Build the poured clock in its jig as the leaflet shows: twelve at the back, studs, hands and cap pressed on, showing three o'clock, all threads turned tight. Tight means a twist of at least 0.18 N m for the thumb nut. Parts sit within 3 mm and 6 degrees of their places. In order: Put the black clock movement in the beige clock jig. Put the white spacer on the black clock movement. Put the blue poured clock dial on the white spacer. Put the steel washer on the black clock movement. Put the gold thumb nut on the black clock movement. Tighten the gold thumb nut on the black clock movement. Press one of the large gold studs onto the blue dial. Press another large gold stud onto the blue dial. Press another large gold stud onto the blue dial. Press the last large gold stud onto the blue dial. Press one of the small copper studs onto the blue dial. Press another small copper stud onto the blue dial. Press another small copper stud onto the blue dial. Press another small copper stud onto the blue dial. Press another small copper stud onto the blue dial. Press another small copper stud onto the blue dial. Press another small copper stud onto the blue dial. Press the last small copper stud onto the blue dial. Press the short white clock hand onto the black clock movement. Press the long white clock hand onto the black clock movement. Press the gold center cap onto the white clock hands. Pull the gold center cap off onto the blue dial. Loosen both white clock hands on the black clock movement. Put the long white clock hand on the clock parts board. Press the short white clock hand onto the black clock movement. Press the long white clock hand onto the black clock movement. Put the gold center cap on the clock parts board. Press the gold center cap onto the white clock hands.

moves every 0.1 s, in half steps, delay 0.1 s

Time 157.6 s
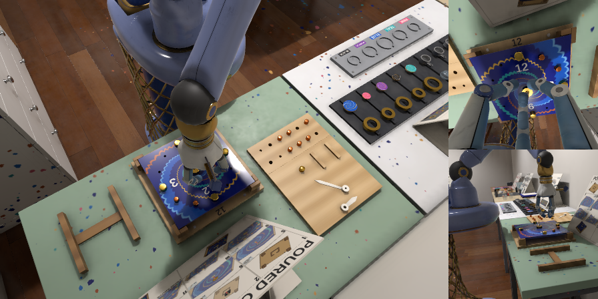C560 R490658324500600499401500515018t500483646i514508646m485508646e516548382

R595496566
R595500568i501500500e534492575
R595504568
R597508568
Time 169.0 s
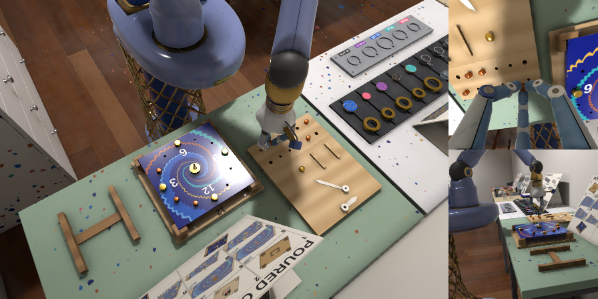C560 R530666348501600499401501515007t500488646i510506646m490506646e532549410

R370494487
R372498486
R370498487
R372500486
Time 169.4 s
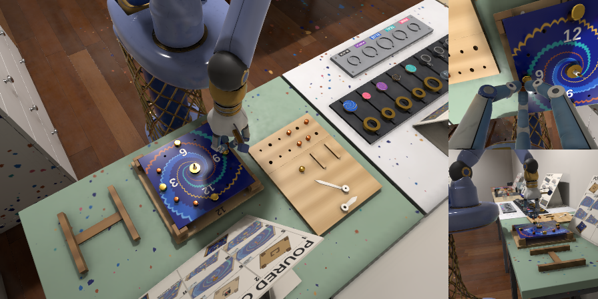C560 R498664345501600500401501515007t500488646i510506646m490506646e522543398

R374500486e453500439
R379502488
R388504490
R413504492
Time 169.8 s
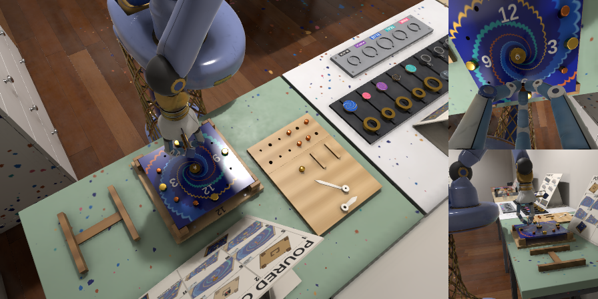C560 R471664342501600500401501515007t500488646i510506646m490506646e510542385

R443504493
R472504496
hold
hold
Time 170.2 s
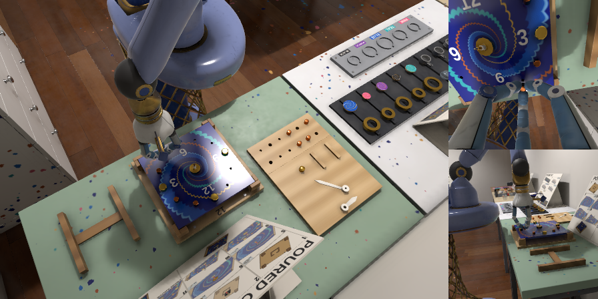C560 R461665341501600500401501515007t500488646i510506646m490506646e503543377

hold
hold
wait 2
R500504500
R502510499
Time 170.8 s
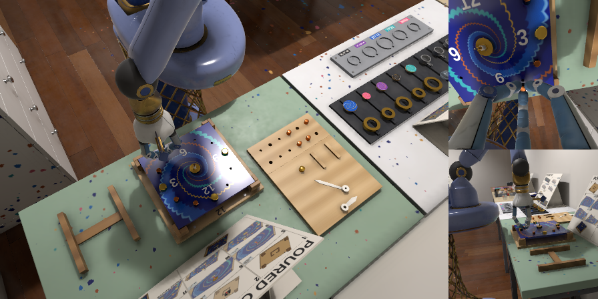C560 R461665341500600500401500515007t500488646i510506646m490506646e503543377

R502514499
R500514500
R498514501
R500512500
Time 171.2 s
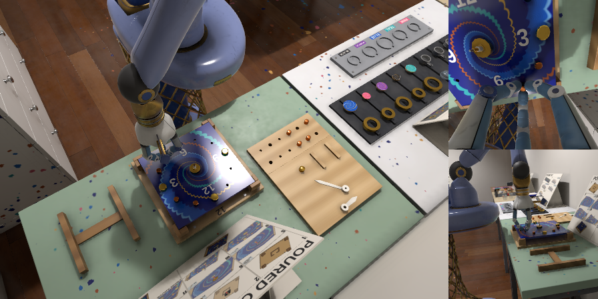C560 R461668341500600500401500515007t500488646i510506646m490506646e503544375

R500506500
hold
hold
R500504500t500514492i483490489m517490489
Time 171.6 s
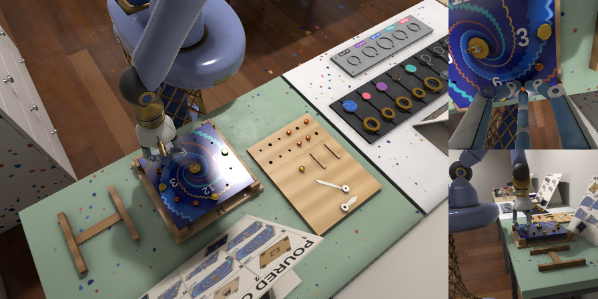C560 R461670341500600500401500515007t500488646i510506646m490506646e503545374

R500508500t500523485i473484478m527484478
R500514500t500526482i469482473m531482473
R500518500
R500516500i470482474
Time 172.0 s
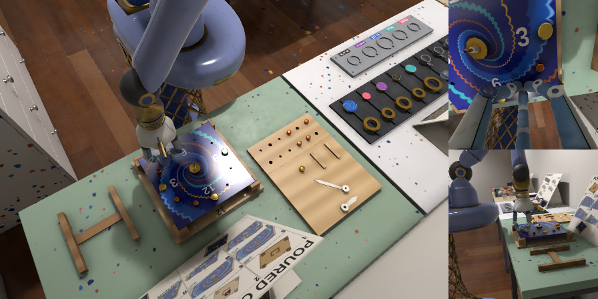C560 R461671341500600500401500515005t500490645i509505645m490506645e502546373

Rt500519488i477486482m524485482
R500506500t500507496i491495495m509494495
R500498500t500499500i500500501m500500501
R500496500t500499500i501501500m499501500
Rt500499500i501501500m499501500
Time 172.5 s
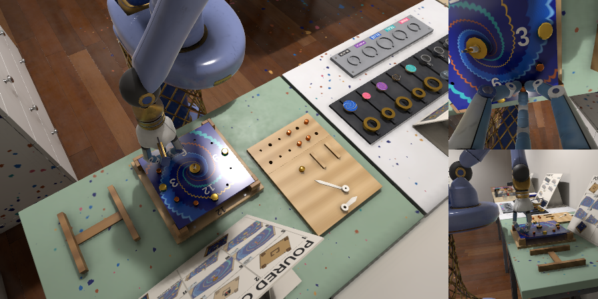C560 R461671341500600500401500515007t500488645i510506645m489506645e502546373

Rt500499499i501501499m499501499
hold
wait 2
R506482500
R516468503
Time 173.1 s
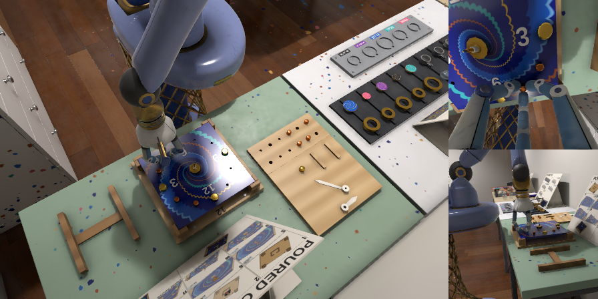C560 R461670341500600500401500515012t500486644i511507645m488507645e502546374

R546466513t500499501i502501500m499500500e531478551
R578470521t500498502i503501501m498501501e547478567
R601478527501498502500t500497502e551480576
R608486529i502501501m498501501e547486575
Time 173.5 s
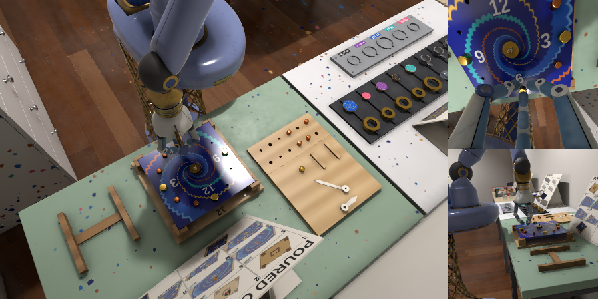C560 R474663344500600500401500515014t500485645i513508645m487508645e508541384

R613492531t500498501i502501501e545494576
R615496531501498497500e541500571
R617498530e540504567
R615500531
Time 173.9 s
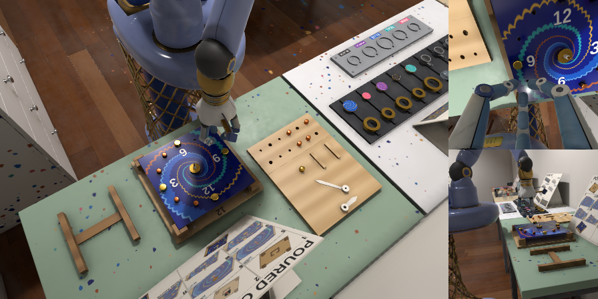C560 R498662351500600500401500514018t500483647i515509646m486508646e518539401

R613502531
R613504531500498500500
R615510531
R610516530
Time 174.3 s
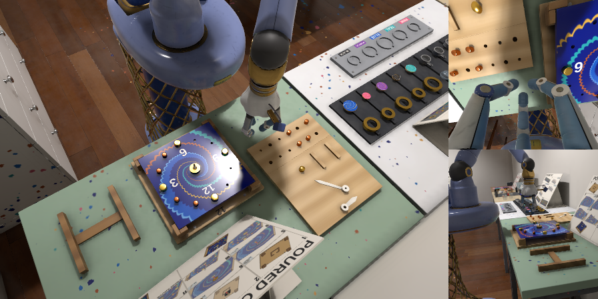C560 R523662357499600500401499513018t500483647i515509646m486508646e526542415

R603524526501498497500e536536533
R588532525e534540523
R558538517e528534508
R530536507
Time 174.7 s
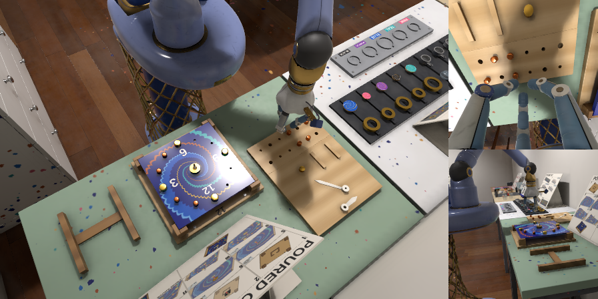C560 R543667363499600500401499512018t500483647i515509646m486508646e534550423

R509520501
R502506499
hold
hold
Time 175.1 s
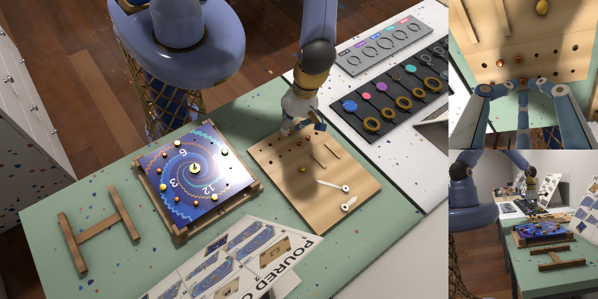C560 R547672364500600500401499512018t500483647i515509646m485508646e537554423

hold
R499510498
R501520497t500503500i498499500m501499501
R501522497t500505500i496498500m503498501
R499520498t500505500
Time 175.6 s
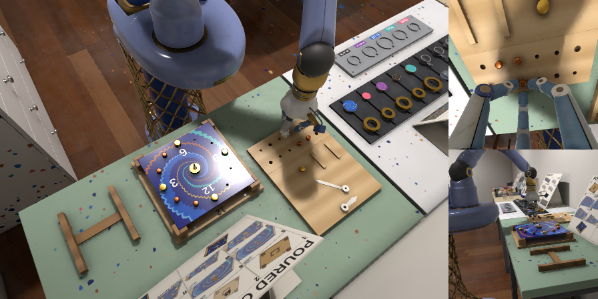C560 R547674363500600500401500512018t500483647i515509646m485508646e538555421

Rt500504500i496498500m505498500
R500502500t500502499i498499499m503498498
Rt500505497i494496497m507496496
Rt500506497i493496496m508495495
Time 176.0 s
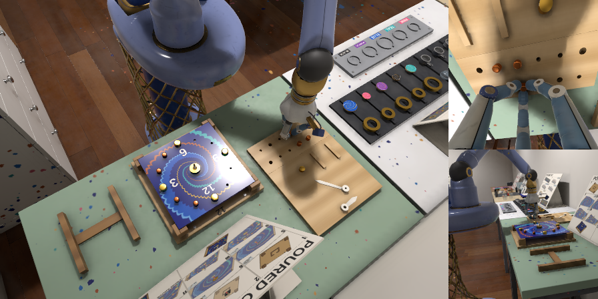C560 R547677363500600500401500512010t500488647i512507647m488507647e539556420

Ri493496496
hold
R500498500
R497482499
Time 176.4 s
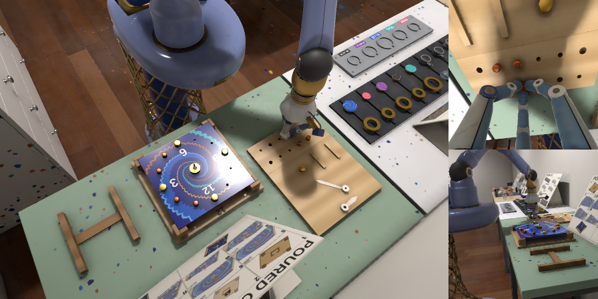C560 R547677363500600500401500512008t500489646i511506646m489506646e539556420

R489464499
R458454494
R425454488
R398468484500500500500e462456479
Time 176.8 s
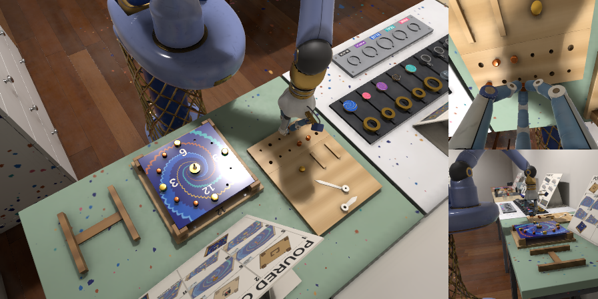C560 R543670363500600500401500512008t500489646i511506646m489506646e535551421

R385482482t500507497i492496496m509495496e464464465
R379490482t500508496i491495495m510494495e462470453
R377496482e462476447
R377498482m510494494
